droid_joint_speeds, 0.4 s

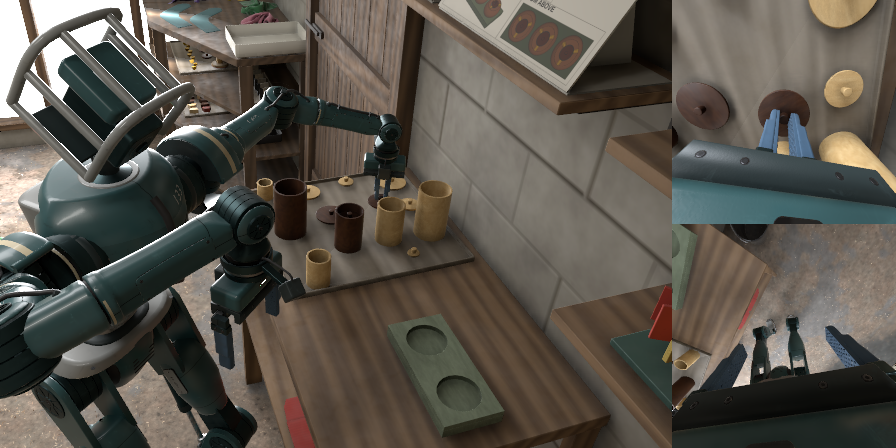R joints 125 35 -94 101 -59 100 -113, 397 -126 357, 0 0 -100, 0 -100 0, 110. L joints 66 95 -86 60 101 -74 76, 260 730 70, -1 1 -100, 93 38 -1, 14. Torso joints 418. Base. Camera 778 -664 1024, -35 74 -58, 89 45 4

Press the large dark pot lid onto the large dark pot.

[0.00, 0.01, 0.00, 0.00, 0.00, 0.00, -0.01, 0.00, 0.00, 0.00, 0.01, 0.01, -0.01, -0.01, 0.01, 1.00, 0.000, 0.003, -0.004, 0.007]
